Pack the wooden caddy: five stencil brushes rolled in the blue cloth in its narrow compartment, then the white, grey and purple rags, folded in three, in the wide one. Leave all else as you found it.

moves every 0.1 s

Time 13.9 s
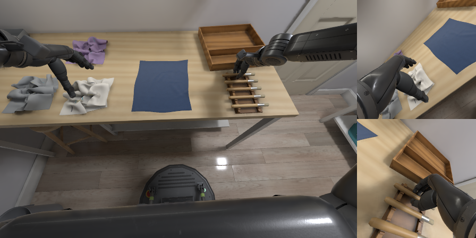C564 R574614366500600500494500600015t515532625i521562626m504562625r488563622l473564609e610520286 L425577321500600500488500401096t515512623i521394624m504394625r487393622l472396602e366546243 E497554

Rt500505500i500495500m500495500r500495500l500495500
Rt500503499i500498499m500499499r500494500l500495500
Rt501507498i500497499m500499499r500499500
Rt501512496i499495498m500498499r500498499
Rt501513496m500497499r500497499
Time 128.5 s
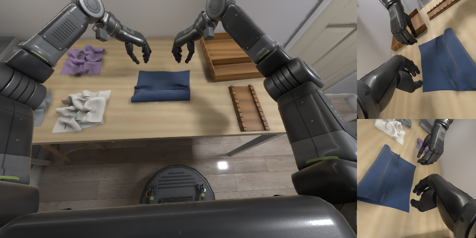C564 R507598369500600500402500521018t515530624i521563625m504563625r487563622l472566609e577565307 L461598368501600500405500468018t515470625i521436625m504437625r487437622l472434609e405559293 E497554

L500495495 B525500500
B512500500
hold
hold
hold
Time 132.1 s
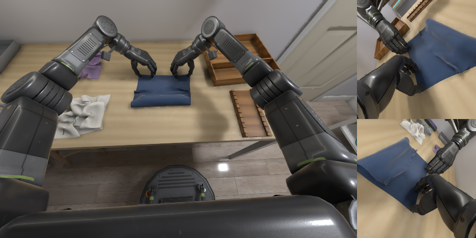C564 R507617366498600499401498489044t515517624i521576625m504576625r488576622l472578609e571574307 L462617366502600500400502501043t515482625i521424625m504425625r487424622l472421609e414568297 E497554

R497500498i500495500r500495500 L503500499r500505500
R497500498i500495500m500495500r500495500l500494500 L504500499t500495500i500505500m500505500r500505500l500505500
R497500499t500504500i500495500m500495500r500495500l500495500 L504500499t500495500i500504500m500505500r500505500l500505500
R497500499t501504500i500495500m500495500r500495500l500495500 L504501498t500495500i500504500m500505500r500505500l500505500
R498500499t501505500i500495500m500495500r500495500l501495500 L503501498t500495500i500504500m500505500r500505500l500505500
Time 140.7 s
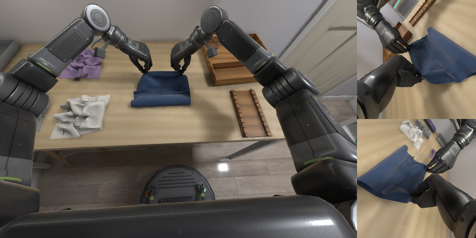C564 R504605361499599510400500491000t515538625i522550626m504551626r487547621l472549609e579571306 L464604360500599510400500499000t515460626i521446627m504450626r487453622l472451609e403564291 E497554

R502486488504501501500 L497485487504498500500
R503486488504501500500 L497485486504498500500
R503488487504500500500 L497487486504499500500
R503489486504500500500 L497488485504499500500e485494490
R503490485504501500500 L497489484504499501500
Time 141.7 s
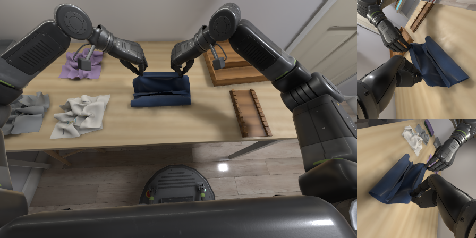C564 R505595347498597526400500493000t514538625i522550626m504553627r487547621l472549609e592571301 L463593346499597525400501496000t516459626i522445627m504450627r487453622l472451609e388561280 E497554

R503494482504500500500 L499493481504499501500
R503494483504501500500e512497494 L498493481505499501500
R503494483504501500500 L498493481505499501500
R503493484504501500500 L498494482504500500500
R503496486504500500500 L499495484503500500500
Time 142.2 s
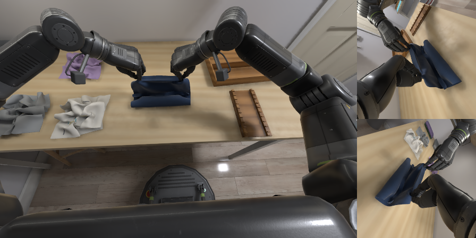C564 R505592340497595532400499494000t514538625i522550626m504553627r487547621l472549609e597570299 L463590337499595532400501495000t516459626i522445627m504450627r487453622l472451609e383560274 E497554

R503496490 L499495488
R503498494 L499497493502499501500
hold
hold
hold
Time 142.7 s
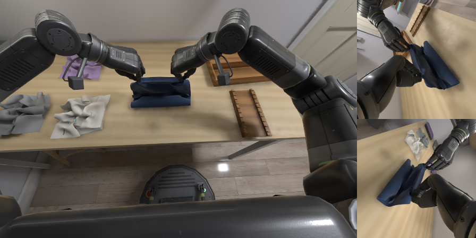C564 R505591337497594534400499493000t514538625i522551626m504553627r487547621l472549609e598570298 L463590335499594535400501494000t516459626i522445627m504450627r487453622l472451609e381560272 E497554

hold
hold
hold
hold
R502501496502501499500 L498500495
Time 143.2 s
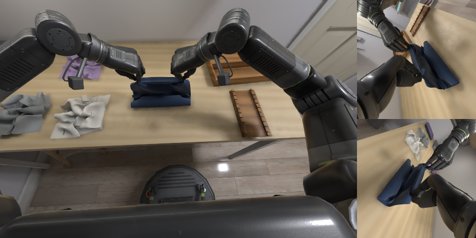C564 R505591337497594534400499493000t514538625i522551626m504553627r487547621l472549609e598570298 L463590335499594535400501495000t516459626i522445627m504450627r487453622l472451609e381560272 E497554

R503502491503501499500 L498501490502500501500
R503502487503501500500 L499502486503500501500
R503502486503501500500 L499502485503500501500
R503503486504501500500 L499502485503500501500
R503504486504500499500 L498503485503499501500
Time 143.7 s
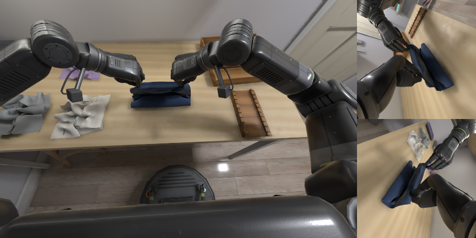C564 R506592332497592540400499494000t514538625i522551626m504553627r487547621l472549609e601571296 L463591329498592539400500495000t516459625i522445627m504449627r487453622l472451609e378560268 E497554

R503504486504500499500 L498503485504499501500
R504504487503501499500 L498503485504500500500
R504505487503501499500 L498504486504500501500
R503505487503501499500 L498505486503499501500
R503506487504501499500 L499506486503499501500
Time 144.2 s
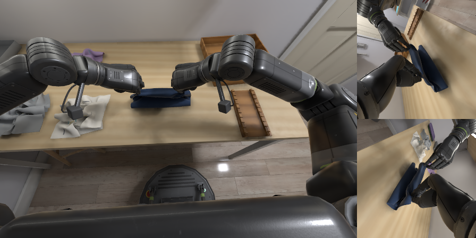C564 R506594326497590544400500494000t514539625i522551626m504553627r487547621l472549609e603573294 L463592323498590544400500494000t516458625i522444627m504449627r487453622l472451609e375561263 E497554

R503507488504501500500 L498507487503500501500
R503509489504501500500 L498508488504500501500
R503509489504500500500 L498509488503500501500e494499489
R502509489504500499500 L499510488503500501500
R502509489503500499500 L500510488503500501500
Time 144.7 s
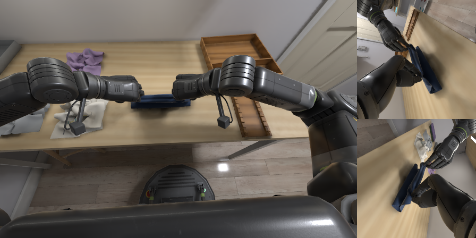C564 R506598320497586551400500495000t514539625i522551626m504551626r487547621l472549609e606576291 L463597316497587550400500495000t516458625i522444627m504450627r487453622l472451609e372561258 E497554

R502510490503501499500 L500511489504499501500
R502511491504501500500 L499511490504499500500
R502512491504500500500 L499512491504500500500
R502512492504500500500 L499512491504500501500
R502512493503500500500 L499513493503500501500
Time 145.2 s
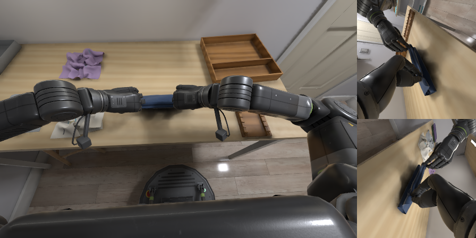C564 R507603316497583556400500495000t514539625i522551626m504551626r487547621l472549609e607580288 L463602313497583555400500494000t516458625i522444627m504450627r487453622l472451609e371563253 E497554

R502513494503500500500 L499513494503500501500
R502513495504500499500 L499514495503500501500
R502514495504500499500 L499514495504500501500
R502513497504501500500 L499515496504499501500
R502514497503501500500 L499515497504499500500
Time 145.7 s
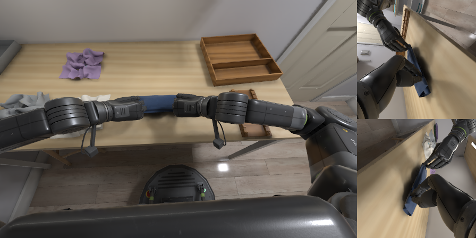C564 R507609314497580560400500495000t514539625i522551626m504551626r487547621l472549609e608585284 L463608310497580560400500494000t516458625i522444627m504450627r487453622l472451609e370566250 E497554

R502514499503500500500 L499515499503500500500
R502514500503500499500e503505494 L499515500503500501500
R502513502503500499500 L499513501
R502510502 L499511501502500501500
R502507502 L499507501
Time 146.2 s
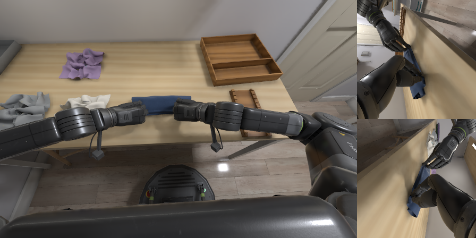C564 R507615314497577564400500494000t514539625i522551626m504551626r487547621l472549609e609588282 L463615311497577564400500495000t516458625i522444627m504450627r487453622l472451609e370569248 E497554

hold
R502501500
hold
hold
hold
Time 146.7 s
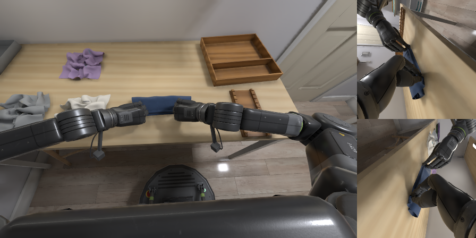C564 R507615314497577564400500494000t514539625i522551626m504551626r487547621l472549609e609588281 L463615311497577564400500495000t516458625i522444627m504450627r487453622l472451609e370570248 E497554

hold
hold
hold
hold
hold
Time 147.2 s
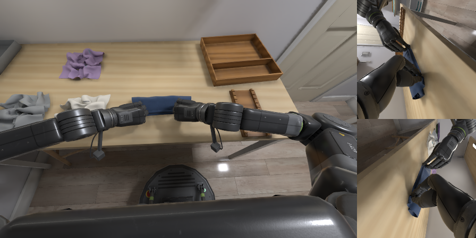C564 R507615314497577564400500494000t514539625i522551626m504551626r487547621l472549609e609588281 L463615311497577564400500495000t516458625i522444627m504450627r487453622l472451609e370570248 E497554

hold
hold
hold
hold
hold
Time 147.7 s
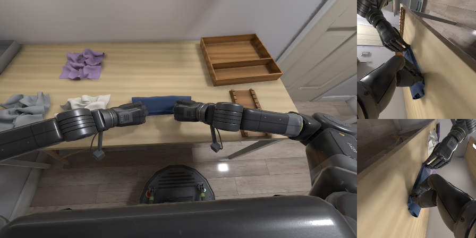C564 R507615314497577564400500494000t514539625i522551626m504551626r487547621l472549609e609588281 L463615311497577564400500495000t516458625i522444627m504450627r487453622l472451609e370570248 E497554

hold
hold
hold
hold
hold
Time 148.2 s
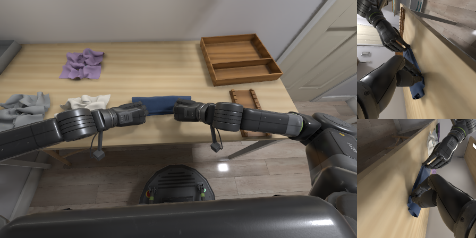C564 R507615314497577564400500494000t514539625i522551626m504551626r487547621l472549609e609588281 L463615311497577564400500495000t516458625i522444627m504450627r487453622l472451609e370570248 E497554

hold
hold
hold
hold
hold
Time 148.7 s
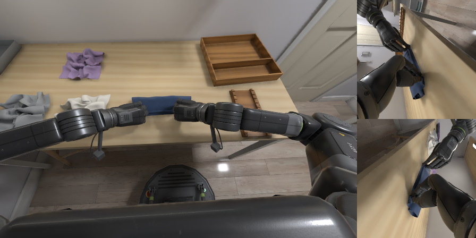C564 R507615314497577564400500494000t514539625i522551626m504551626r487547621l472549609e609588281 L463615311497577564400500495000t516458625i522444627m504450627r487453622l472451609e370570248 E497554

hold
hold
R502500500501501500500t502512496i498492497m500496498r500501501 L498500500t500488496i499511496m500504497r500499500l500499500
R502500499t502504498i499500499m500502499r500507501l499506501 L498499500500499501500t500497498i499504498m500497498r500493500l498493501
R503500498t502493499i499512501m500511500r499514501l499516501 L498499499t499509499i499494499m500488499r500487501l499485501
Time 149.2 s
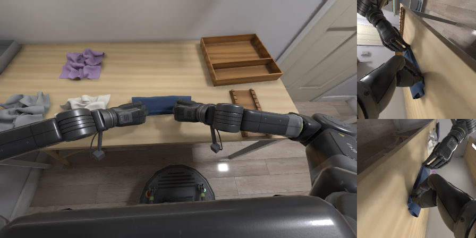C564 R507615314497576565400500495000t514539625i521552626m504553625r487551622l471553610e609588281 L463615311496577564400500494000t516458625i522443627m503447625r487449622l471447610e370570248 E497554

R503499498t502488500i499515500m501513500r500516501l500518500 Lt499515499i499490498m501488499r500485500l500484500
Rt501487500i499511498m501514500r501510499l501511499 L499500498t499516500i500489499m501486500
R501498498t500493500i500508498m500507499r501508499l501506499 L500499498501500500500t500509500i500493499m500492500r500491499l501494499
R501499498i500503500m500503500 L500499498i500498500m500496500l501496499
R501499498r500503500
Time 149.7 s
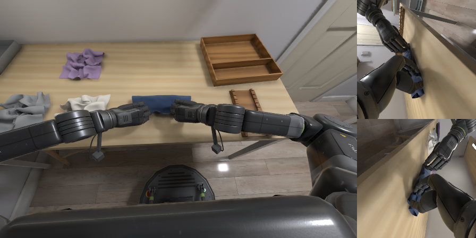C564 R508615314497576565400500495025t515527624i521567625m504567625r488567621l472569609e610588280 L462615310496576564400500494025t515473624i521433625m504433625r487433621l472432609e370569247 E497554

R501499498 L500499498
hold
hold
hold
L500499500
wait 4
R501494499497500501500 L499494499498499500500
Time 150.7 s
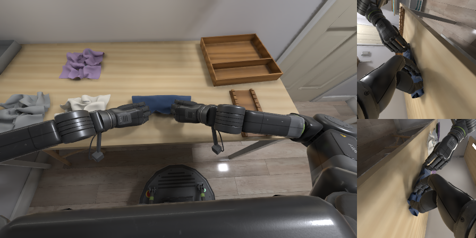C564 R508615313497576564400500495026t515527624i521567626m504567625r488567621l472569609e610588280 L462615310496577564400500494026t515474624i521433625m504433625r487432621l472431609e370569247 E497554

R501488498494500501500 L498488498495498499500
R502481498491502502500 L496481498492498498500
R502479498489503502500 L495479498490497497500
R500480501489507504500 L490479501490493496500
R497484504490511505500 L485480504491490495500
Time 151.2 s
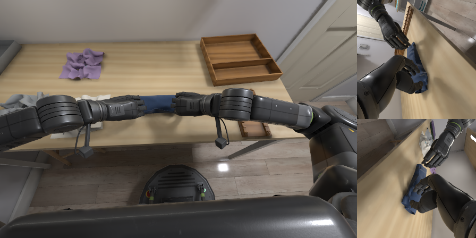C564 R508608313497585553400497500026t515527624i521567626m504567625r488567621l472569609e609583284 L460608309496584554401502489026t515474624i521433625m504433625r487432621l472431609e369564247 E497554

R495487506491514505500 L481482506491488494500
R495488507492514505500 L480483506492487494500
R496488508492514505500 L480484506492487494500
R496489507492514506500 L480484507492487494500
R495488507492514506500 L480484507492488494500
